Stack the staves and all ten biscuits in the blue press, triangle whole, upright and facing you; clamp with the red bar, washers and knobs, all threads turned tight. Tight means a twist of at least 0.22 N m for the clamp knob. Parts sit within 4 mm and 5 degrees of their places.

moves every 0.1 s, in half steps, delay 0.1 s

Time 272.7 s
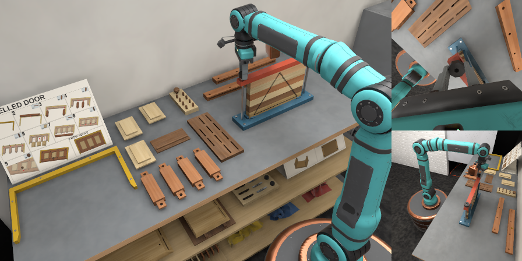C541 R534667517500600500498500600034

R500496497500638500500
R500496497500602500500
R500496497500560500500
hold
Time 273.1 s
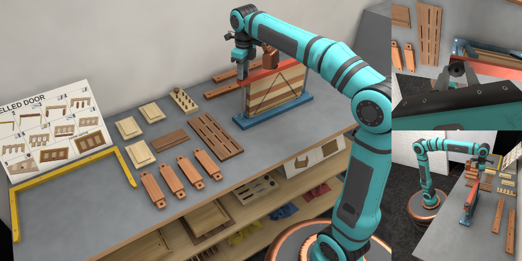C541 R534667517500600500565500576034

hold
hold
hold
R500496497500500500510
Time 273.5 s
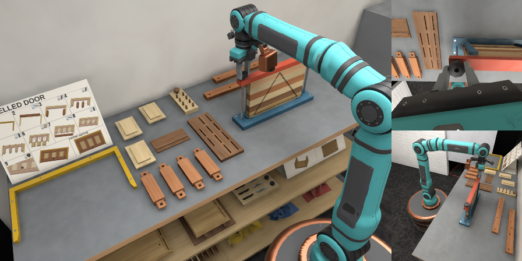C541 R534667517500600500573500568034

hold
hold
hold
R502498499500492500500
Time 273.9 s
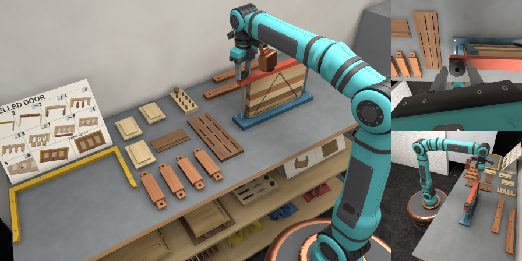C541 R534666516500600500573500568044

R502498499500456500500
R502498499500414500500
R502498499500380500500
R502498499500362500500
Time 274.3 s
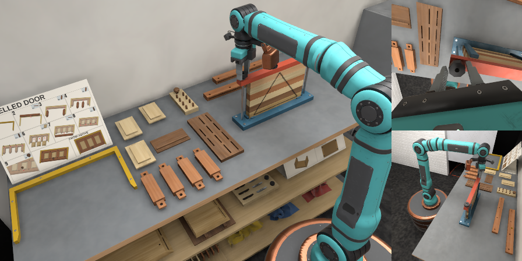C541 R534666517500600500553500585044

R502496499500356500500
R502496499501356502500
R502496499501356502500
R502498496501356502500
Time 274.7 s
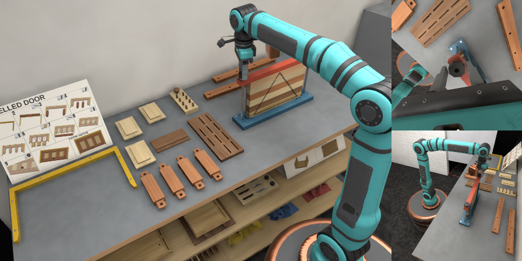C541 R534666517500600499489501599044

R502498496503354500500
R500498497503354500500
R502498499500354500500
R502498499500356500500
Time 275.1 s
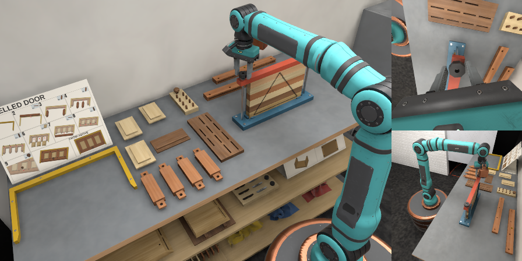C541 R534666516500600500416500555044

R502498499500356500500
R502498499501356502500
R502496499501354502500
R502498499500354500500
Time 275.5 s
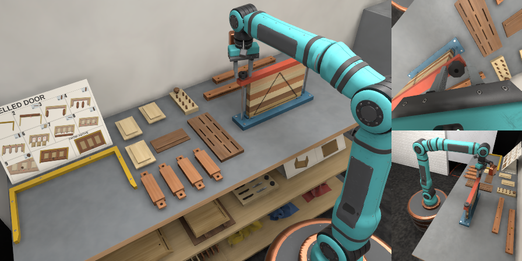C541 R534666516500600500402500480044

R502498499500354500500
R502498499500356500500
R502498499498356501500
R503496497498356501500
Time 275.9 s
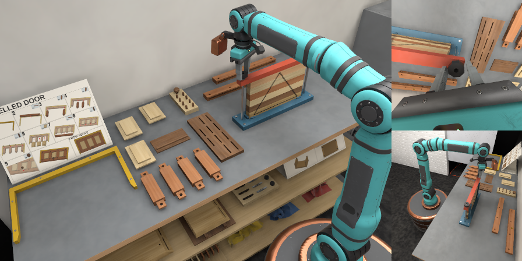C541 R534666517500600500445500417044

R502498499498356501500
R502498499500356500500
R502498499500354500500
R502498499500354500500
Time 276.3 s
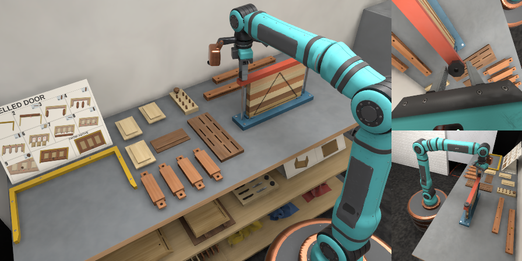C541 R534666517500600500520500402044

R502498499500354500500
R502498499500356500500
R502498499500356500500
R502498499500362500500
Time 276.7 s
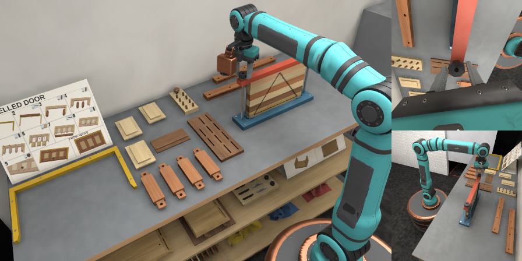C541 R534666517500600500583500445044

R502498499500398500500
hold
R500496497499476498500
hold
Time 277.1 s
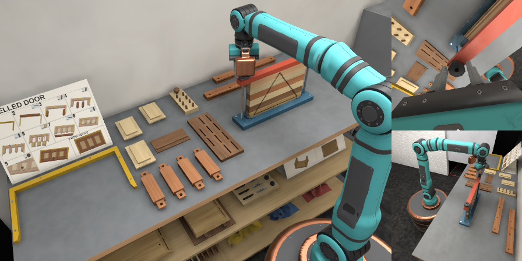C541 R534666517500600500600500494044

hold
R502498499500500500460
R503498497500500500460
R503498497500500500462
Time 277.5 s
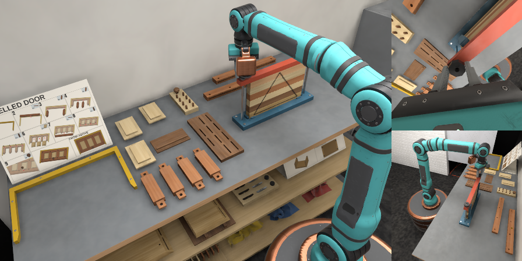C541 R534666517500600500600500496035

R502498499
R502498499501508502500
R502498499501546502500
R502498499500592500500
R502498499500628500500
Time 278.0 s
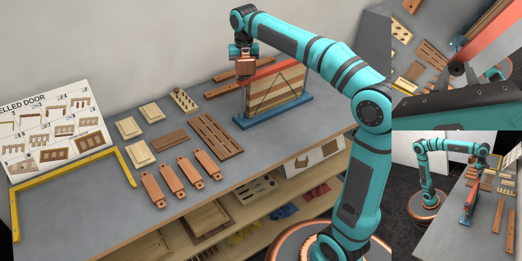C541 R534666517500600500600500491034

R502498499500646500500
R502498499501652502500
R502498499500654500500
R502498499500654500500
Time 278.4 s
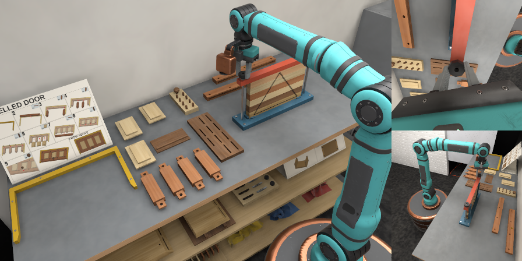C541 R534666517500600500569500427034

R503498497500654500500
R503498497500656500500
R503498497502656499500
R503498497500656500500
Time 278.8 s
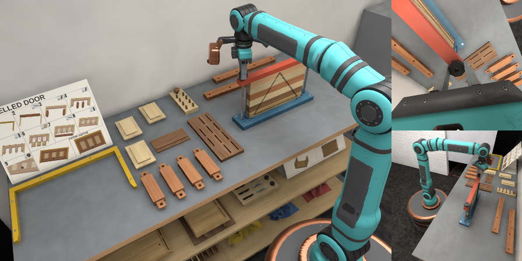C541 R534666517500600500492500400034

R502498496500654500500
R502498496500654500500
R502498496500654500500
R502496496499654498500
